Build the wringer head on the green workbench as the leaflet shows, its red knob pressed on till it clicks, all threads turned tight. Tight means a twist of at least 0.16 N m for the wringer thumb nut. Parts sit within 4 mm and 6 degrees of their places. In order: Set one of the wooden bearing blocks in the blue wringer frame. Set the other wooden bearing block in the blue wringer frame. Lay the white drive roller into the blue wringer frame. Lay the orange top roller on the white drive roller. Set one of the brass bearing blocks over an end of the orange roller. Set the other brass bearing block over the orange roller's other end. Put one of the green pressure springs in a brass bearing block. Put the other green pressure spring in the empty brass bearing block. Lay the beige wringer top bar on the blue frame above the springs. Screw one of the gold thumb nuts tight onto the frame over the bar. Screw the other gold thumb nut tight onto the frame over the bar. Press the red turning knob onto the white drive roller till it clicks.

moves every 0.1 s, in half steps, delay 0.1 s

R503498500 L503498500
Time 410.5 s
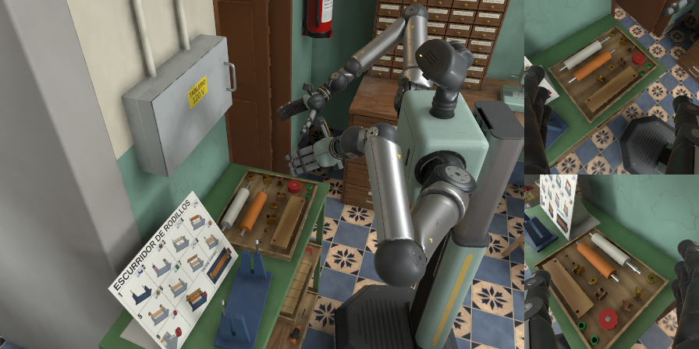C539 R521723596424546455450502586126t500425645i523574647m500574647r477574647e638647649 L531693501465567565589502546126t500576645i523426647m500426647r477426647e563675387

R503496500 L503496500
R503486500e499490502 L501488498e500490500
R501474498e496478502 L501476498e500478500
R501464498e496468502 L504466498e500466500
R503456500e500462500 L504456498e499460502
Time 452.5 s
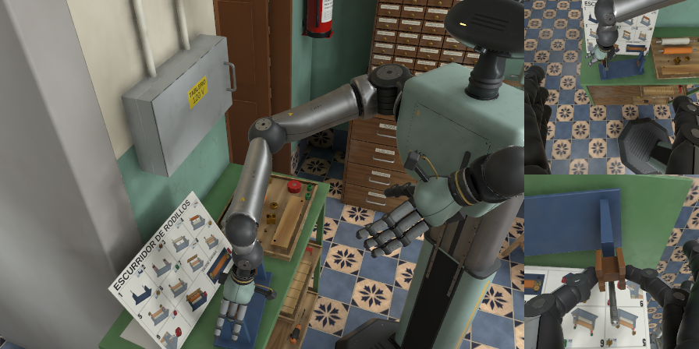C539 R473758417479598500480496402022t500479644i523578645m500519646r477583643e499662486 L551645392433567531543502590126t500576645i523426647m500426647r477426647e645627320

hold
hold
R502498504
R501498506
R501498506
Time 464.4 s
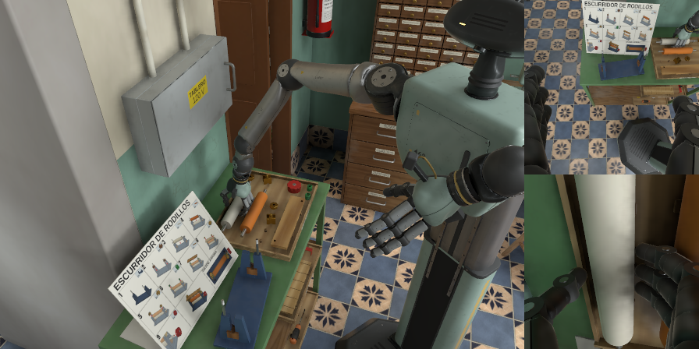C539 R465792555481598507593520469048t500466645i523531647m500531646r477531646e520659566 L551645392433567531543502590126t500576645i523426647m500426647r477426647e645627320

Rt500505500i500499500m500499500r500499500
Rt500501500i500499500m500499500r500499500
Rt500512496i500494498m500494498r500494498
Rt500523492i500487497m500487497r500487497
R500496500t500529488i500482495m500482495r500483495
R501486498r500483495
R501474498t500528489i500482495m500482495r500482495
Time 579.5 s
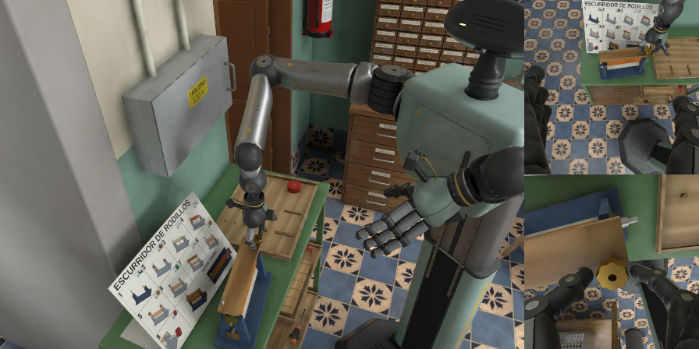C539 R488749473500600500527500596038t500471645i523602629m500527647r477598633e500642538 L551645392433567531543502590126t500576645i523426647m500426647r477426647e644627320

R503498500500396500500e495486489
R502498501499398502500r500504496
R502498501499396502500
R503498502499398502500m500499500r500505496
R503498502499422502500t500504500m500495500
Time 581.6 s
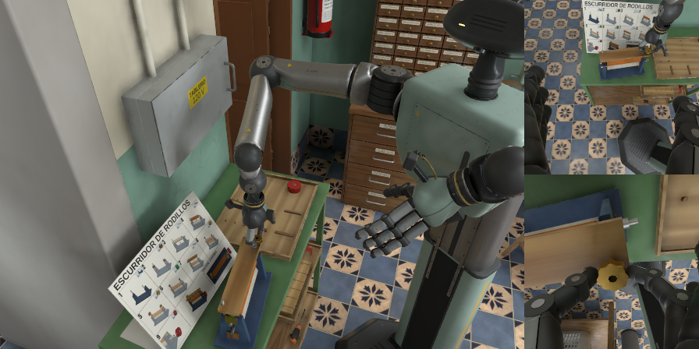C539 R487749473500600500543500590027t500478644i523585641m500523646r477587641e500643538 L550645392433567531543502590126t500576645i523426647m500426647r477426647e644627320

R504496501500604500500
R504496501500604500500
R504496501500602500500r500499500e500506500
R506496499500602500500
R506496499500604500500r500497501
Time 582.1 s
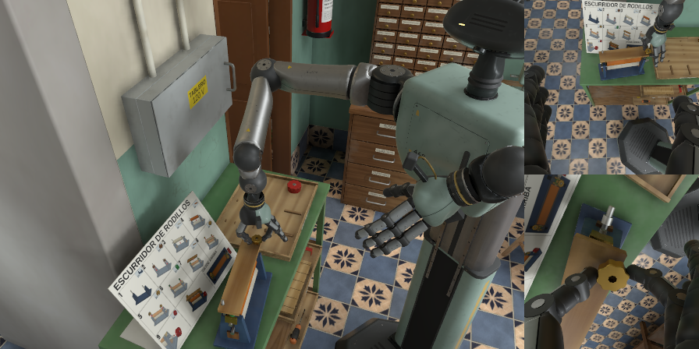C539 R487749474500600500599500515027t500478644i523579645m500522646r477584643e501645539 L550645392433567531543502590126t500576645i523426647m500426647r477426647e644627320

R506496499500604500500r500496502
R504496498498604499500e500504500
R504496498498604499500r500496502
R504496498500604500500
R504496498500604500500
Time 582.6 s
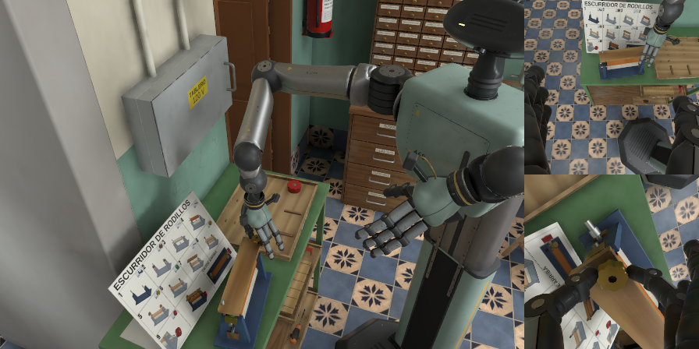C539 R488749474500600500567500426027t500477644i523579645m500522646r477579645e501647540 L550645392433567531543502590126t500576645i523426647m500426647r477426647e644627320

R502496497500604500500e500506500
R501496498498604499500
R501496498498604499500
R501496498500604500500e500504500
R501496498500604500500
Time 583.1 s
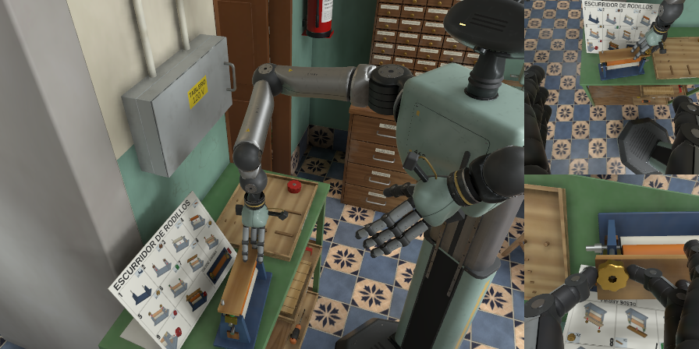C539 R488749474500600500476500403027t500477644i523579645m500522646r477578645e502650541 L551645392433567531543502590126t500576645i523426647m500426647r477426647e644627320

R501496498500604500500
R500496500500604500500
R500496500500600500500e500504500
R500496500500580500500
R502496501500554500500t500519493m500471488
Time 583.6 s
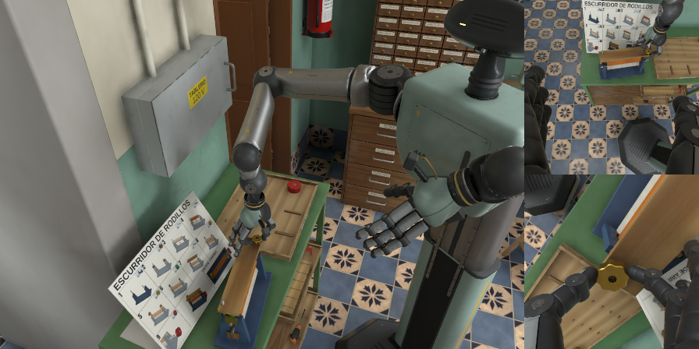C539 R488750473500600500406500465027t500477644i523579645m500522646r477578645e502652541 L551645392433567531543502590126t500576645i523426647m500426647r477426647e644627320

R502496501499530502500t500508497m500487496
Rt500499500m500499500
R502496501500498500500m500501500
R502496501500488500500
R502498501500458500500t500500499
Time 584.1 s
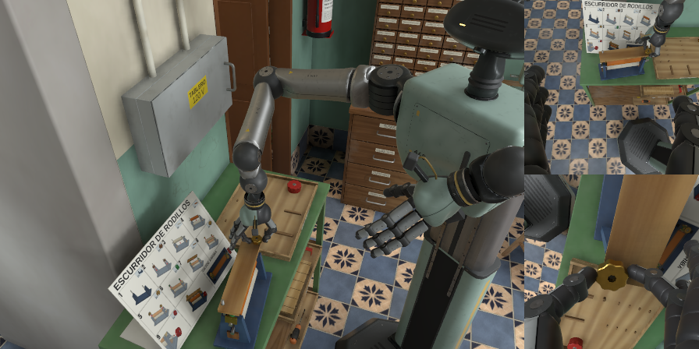C539 R488749473500600499400500491031t500475645i523579645m500524647r477578645e502652541 L551645392433567531543502590126t500576645i523426647m500426647r477426647e644627320

R502498501502420501500t500499500m500502500
R502498501502400501500t500497500m500503500e496488495
R502498501500396500500t500497500
R502500501500398500500m500501500
R504500501500396500500i500508496r500508496
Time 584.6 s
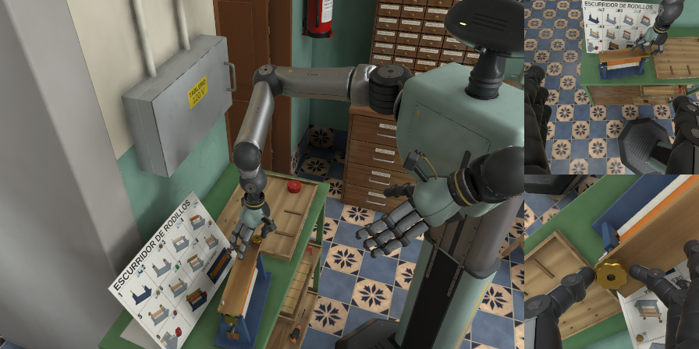C539 R487749473500600500430500428036t500473645i523579645m500526647r477578645e502651541 L551645392433567531543502590126t500576645i523426647m500426647r477426647e644627320

R504498501500396500500i500514492r500514492e496488495
R502498501500396500500i500514492m500501500r500519488
R502498501499396502500t500499500i500512492r500513491
R503500500499396502500i500509493r500511492
R502500501500396500500i500508493r500507494e496490492
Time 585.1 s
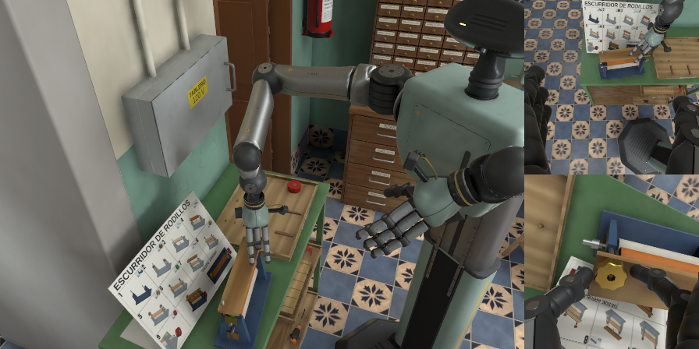C539 R488749473500600500521500402038t500471645i523594636m500527647r477595635e501649540 L551645392433567531543502590126t500576645i523426647m500426647r477426647e644627320

R502498501500396500500i500507494r500505496
R502498501499398502500i500507494
R504498501499396502500i500504496
R503498500502396501500e495490489
R502498501502396501500
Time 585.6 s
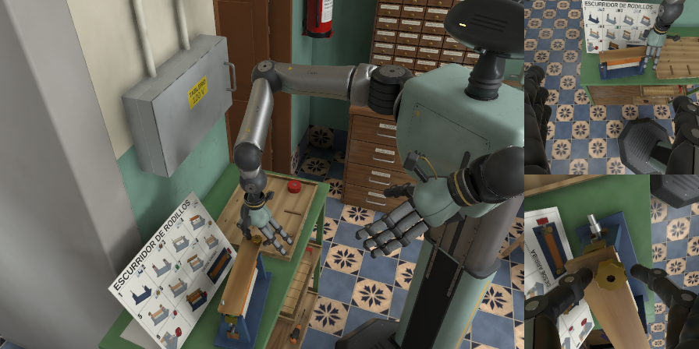C539 R488749473500600499593500463039t500471645i523602630m500527647r477603629e501647540 L551645392433567531543502590126t500576645i523426647m500426647r477426647e644627320

R502498501500396500500e495486489
R503500502500396500500
R503498500499396502500
R503500500499398502500
R502498501499398502500e495486494
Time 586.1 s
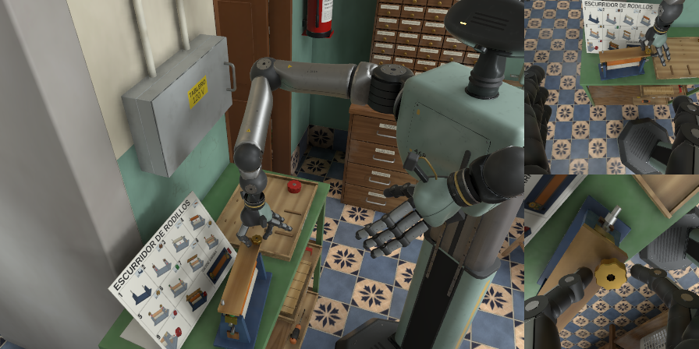C539 R488749473500600500582500558039t500471645i523602629m500527647r477603629e500644538 L551645392433567531543502590126t500576645i523426647m500426647r477426647e645627320

R502498501500396500500
R503498500500396500500
R503498500500398500500
R502498501499398502500
R503500502499398502500e497484493
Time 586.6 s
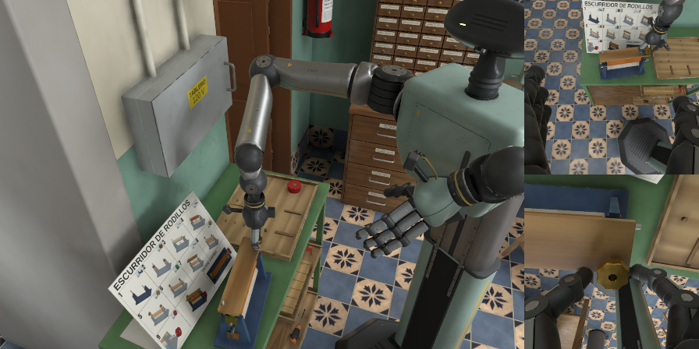C539 R488749473500600500498500600039t500471645i523602629m500527647r477603629e500641537 L551645392433567531543502590126t500576645i523426647m500426647r477426647e644627320

R503500502500398500500
R502498501500400500500t500501500m500499500
R503498500500422500500t500504500m500495500
R503498500500452500500
R502498501500478500500t500505500m500495500
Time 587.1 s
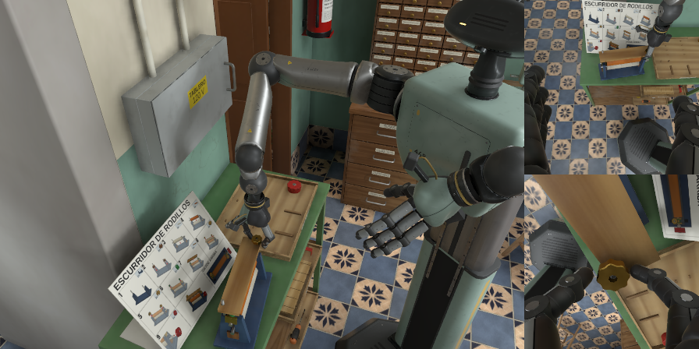C539 R488749473500600500421500561037t500472645i523602629m500526647r477603629e499638535 L551645392433567531543502590126t500576645i523426647m500426647r477426647e644627320

Rt500504500m500500499
Rt500504500m500501499
Rt500505499i500499501m500489497
Rt500513495i500496503m500475491r500497503
Rt500521491i500494505m500465485r500494505
R504498501500516500500t500522491i500494505m500466485r500494505
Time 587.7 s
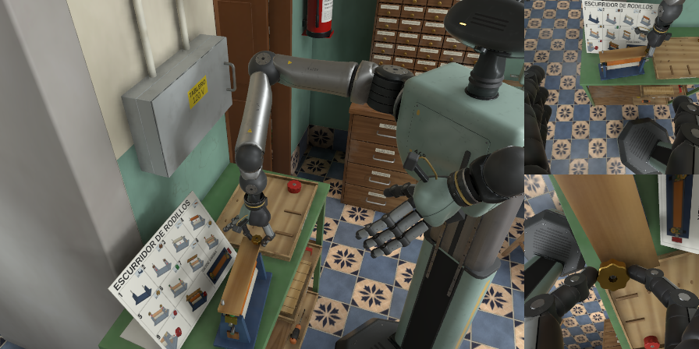C539 R487749473500600500415500553028t500477645i523601630m500523646r477602630e499638535 L551645392433567531543502590126t500576645i523426647m500426647r477426647e644627320

R504498501500556500500i500494505m500466484r500494505
R503498500500588500500i500494505r500494505e500508500
R503498500500602500500i500493504r500494505
R504498501500604500500i500493504r500494504
R504498501500604500500i500493504
